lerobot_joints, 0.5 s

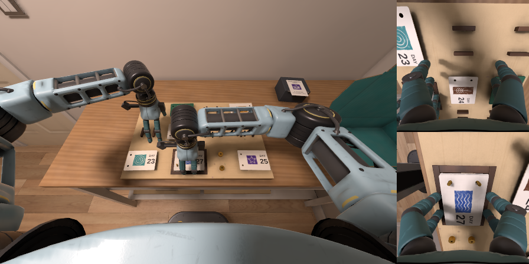R joints 72 13 -88 109 -107 93 -87, 334 34 41, 0 0 -100, 100 3 0, 79, tips 19 -46 131, 19 49 131, -19 48 131, -19 -47 131. L joints 89 45 -96 105 -92 84 60, 463 164 76, 0 0 -100, 100 0 0, 112, tips 19 65 131, 19 -66 131, -19 -66 131, -19 65 131. Torso joints 687. Base. Head 0 56. Camera 125 1 535, 56 0 -83, 0 -100 0
{"right_j1.pos": 72.1, "right_j2.pos": 13.3, "right_j3.pos": -88.2, "right_j4.pos": 108.9, "right_j5.pos": -107.1, "right_j6.pos": 93.4, "right_j7.pos": -86.8, "right_grip.pos": 71, "right_thumb_x.pos": 18.6, "right_thumb_y.pos": -46.2, "right_thumb_z.pos": 131.0, "right_index_x.pos": 18.6, "right_index_y.pos": 48.8, "right_index_z.pos": 131.2, "right_middle_x.pos": -18.6, "right_middle_y.pos": 48.0, "right_middle_z.pos": 131.0, "right_ring_x.pos": -18.6, "right_ring_y.pos": -46.8, "right_ring_z.pos": 131.1, "left_j1.pos": 89.1, "left_j2.pos": 44.8, "left_j3.pos": -95.5, "left_j4.pos": 104.6, "left_j5.pos": -92.4, "left_j6.pos": 84.5, "left_j7.pos": 60.0, "left_grip.pos": 100, "left_thumb_x.pos": 18.6, "left_thumb_y.pos": 65.4, "left_thumb_z.pos": 131.3, "left_index_x.pos": 18.6, "left_index_y.pos": -65.5, "left_index_z.pos": 131.3, "left_middle_x.pos": -18.6, "left_middle_y.pos": -65.6, "left_middle_z.pos": 131.4, "left_ring_x.pos": -18.6, "left_ring_y.pos": 64.9, "left_ring_z.pos": 130.8, "t1.pos": 687.2, "forward.pos": 0.0, "left.pos": 0.0, "turn_left.pos": 0.0, "pan.pos": 0.0, "tilt.pos": 56.0}

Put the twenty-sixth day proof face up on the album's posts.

{"right_j1.pos": 73.8, "right_j2.pos": 15.6, "right_j3.pos": -84.6, "right_j4.pos": 109.7, "right_j5.pos": -104.3, "right_j6.pos": 96.0, "right_j7.pos": -79.5, "right_grip.pos": 100, "right_thumb_x.pos": 18.6, "right_thumb_y.pos": -64.3, "right_thumb_z.pos": 131.0, "right_index_x.pos": 18.6, "right_index_y.pos": 66.2, "right_index_z.pos": 131.2, "right_middle_x.pos": -18.6, "right_middle_y.pos": 66.4, "right_middle_z.pos": 131.1, "right_ring_x.pos": -18.6, "right_ring_y.pos": -65.7, "right_ring_z.pos": 131.1, "left_j1.pos": 89.1, "left_j2.pos": 44.8, "left_j3.pos": -95.5, "left_j4.pos": 104.5, "left_j5.pos": -92.4, "left_j6.pos": 84.5, "left_j7.pos": 60.0, "left_grip.pos": 100, "left_thumb_x.pos": 18.6, "left_thumb_y.pos": 65.6, "left_thumb_z.pos": 131.1, "left_index_x.pos": 18.6, "left_index_y.pos": -65.8, "left_index_z.pos": 131.0, "left_middle_x.pos": -18.6, "left_middle_y.pos": -64.9, "left_middle_z.pos": 131.1, "left_ring_x.pos": -18.6, "left_ring_y.pos": 65.6, "left_ring_z.pos": 131.2, "t1.pos": 687.2, "forward.pos": -0.1, "left.pos": 0.0, "turn_left.pos": 0.0, "pan.pos": 0.0, "tilt.pos": 56.0}
